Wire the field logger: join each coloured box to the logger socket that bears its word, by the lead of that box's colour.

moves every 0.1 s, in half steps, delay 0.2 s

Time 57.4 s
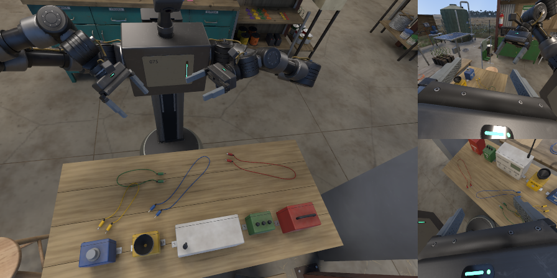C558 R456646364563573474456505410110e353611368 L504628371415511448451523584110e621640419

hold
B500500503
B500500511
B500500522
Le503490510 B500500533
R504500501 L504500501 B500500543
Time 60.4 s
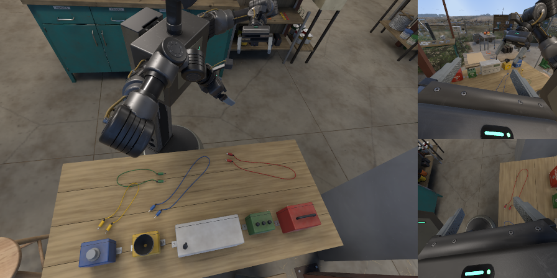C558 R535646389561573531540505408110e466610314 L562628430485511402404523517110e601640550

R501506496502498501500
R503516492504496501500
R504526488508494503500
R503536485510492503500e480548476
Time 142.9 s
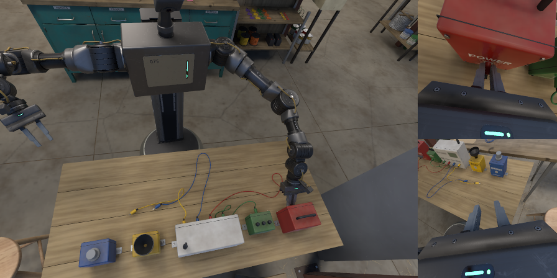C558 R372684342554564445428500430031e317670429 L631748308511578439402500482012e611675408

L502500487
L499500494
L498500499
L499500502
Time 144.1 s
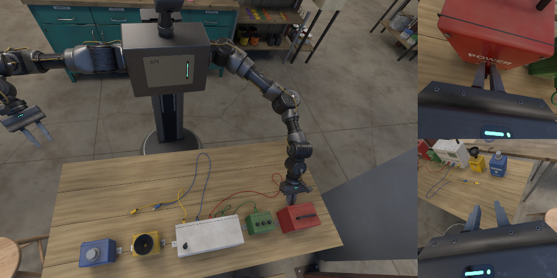C558 R372684341554564445428501430031e317670429 L631748308512577437402500482012e613676411

hold
L502498501
L499486509
L495472521
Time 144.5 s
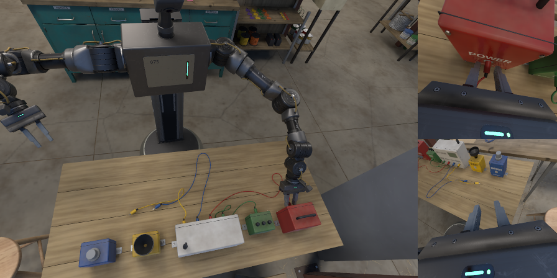C558 R372684341554564445428501430031e317670429 L631748309512577437402500482031e614676411

L491454540500502500500
L483440557497504500500
L477430572497506500500
L470428585497508500500
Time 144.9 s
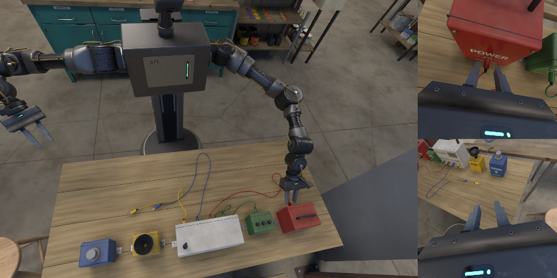C558 R372684341554564445428501430031e317670429 L630741314512577437402500482031e620671421

L466430591497508500500
L465432593497506500500
L463436595497506500500
L459438597497508500500
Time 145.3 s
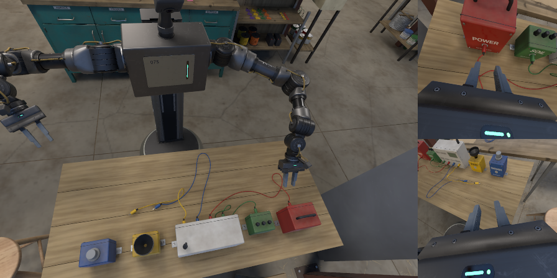C558 R372684341554564445428501430031e317670429 L623726332509575434401500487031e628664440

L459440597497508500500
L459442597497508500500
L460444599499508502500
L458444598499508502500
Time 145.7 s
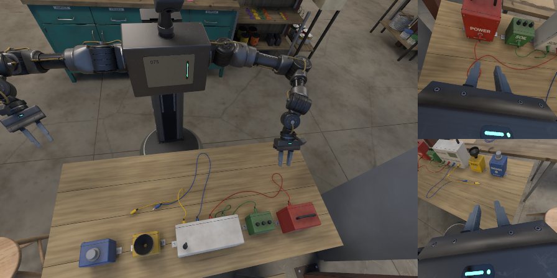C558 R372684341554564445428501430031e317670429 L615713352506573432400500492031e631658460

L457444600497508500500
L457446600497506500500
L461452591497506500500
L466460577499506502500e485492571
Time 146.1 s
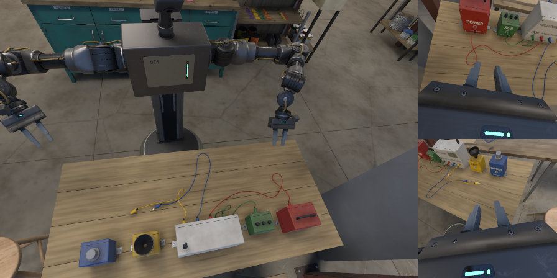C558 R372684341554564445428501430031e317670429 L606702373503572430400500497031e630653479

L474470560e486498554
L486480537500504500500e487494538
L494492515e493488520
hold
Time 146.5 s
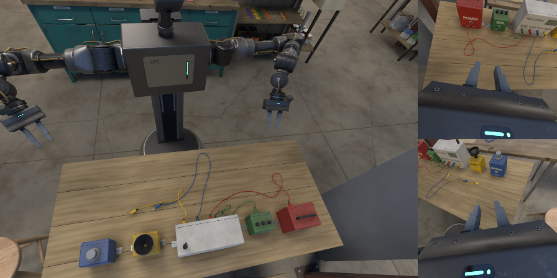C558 R372684341554564445428501430031e317670429 L600694388501571429400500499031e626652491

hold
hold
R514506491
R531514478e497478488
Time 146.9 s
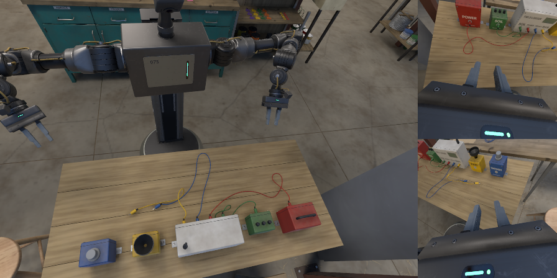C558 R372684341554564445428501430031e317670429 L599693389500571429400500501031e626651492

R551526460
R568534451
R586540444
R598546443500502500500
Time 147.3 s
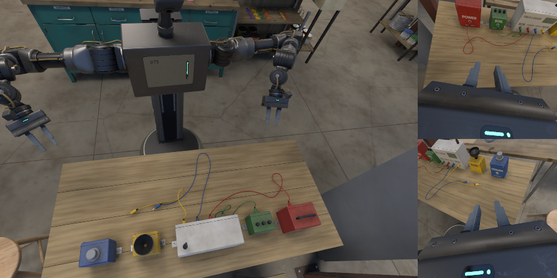C558 R380688335554564445428501430031e316665422 L599693389500571429400500501031e626651492

R604550445500510500500
R605550450502520501500
R602548458505536504500
R598546465508548506500e589426320
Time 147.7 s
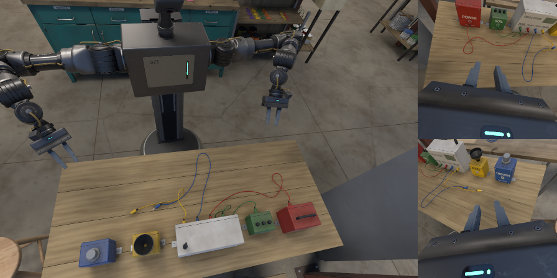C558 R400698324551565444425501434031e320655400 L599693389500571429400500501031e626651492

R587540472508550506500e624414313
R579534476506546505500
R573532481505544504500 L502500501
R572530483506544502500
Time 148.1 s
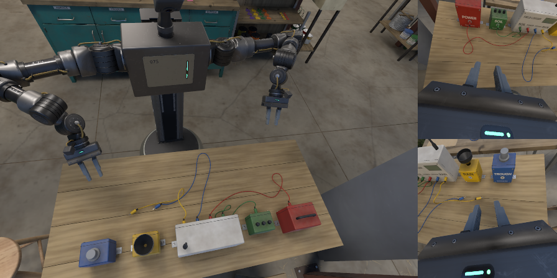C558 R419707317529570435408501460031e343639364 L599694389500571429400500500031e626651492

R571530485506544502500
R574534487506546502500
R585542488509552501500e738472455
R595548488512558501500e739476488
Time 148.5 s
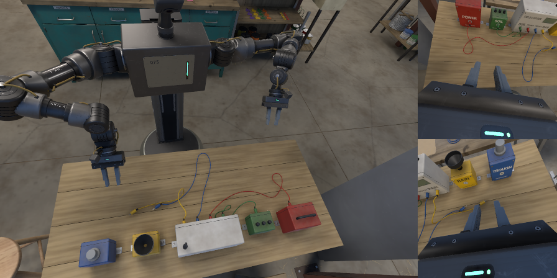C558 R434714313508573432401501490031e388627342 L599693389500571429400500500031e626651492

R600552491510562500500e723488514
R604554497510562497500e694522525
R604558499511560495500
R598560502511560495500
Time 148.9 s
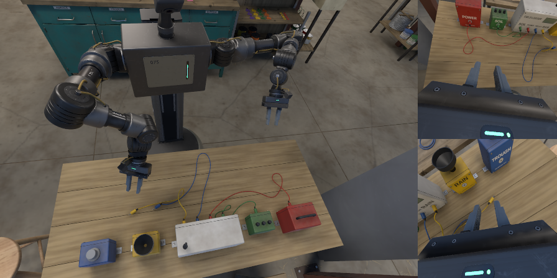C558 R454724311481577440405500531031e434626342 L600693389500571429400500500031e626651492

R583560501509554494500
R572558503506548495500
R549550501504538495500
R533546499502528494500
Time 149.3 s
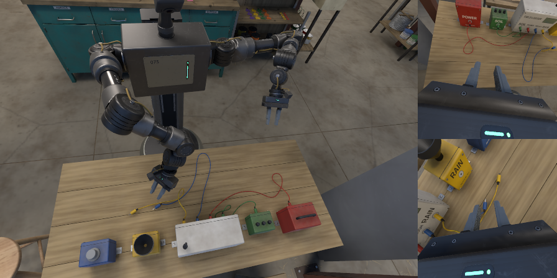C558 R474737311462582458425499567031e457643348 L599693389500571429400500500031e626651492

R514536495501516496500
R502526494
R498512496
R498504499
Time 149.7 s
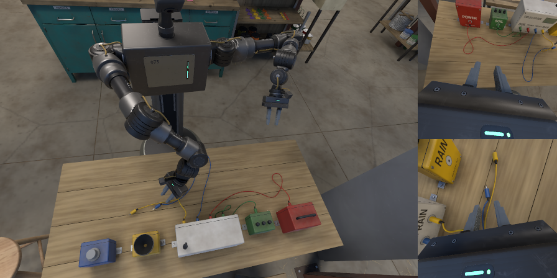C558 R480746311457584467439499579031e463653351 L599693389500571429400500501031e626651492

hold
hold
R490506493
R481516486
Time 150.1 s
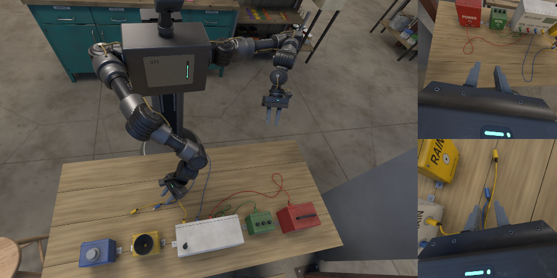C558 R479747311457584467438500579031e463654351 L599693389500571429400500501031e626651492

R470526480
R465532477500502500500
R470532480
R478532486
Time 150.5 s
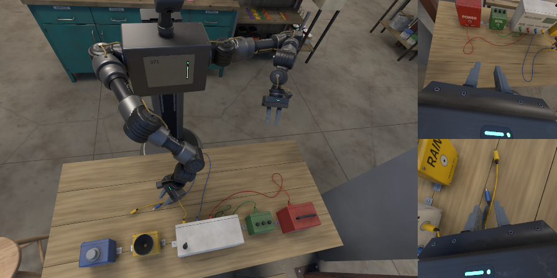C558 R475750308457584467438500579031e460657349 L599693389500571429400500501031e626651492

R484522491
R494514495
R498508499
hold
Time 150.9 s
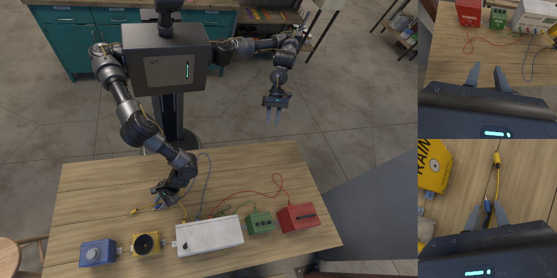C558 R471756305457584467439499579031e458661348 L599693389500571429400500501031e626651492

hold
R500498500500500500470
hold
hold
R500500500
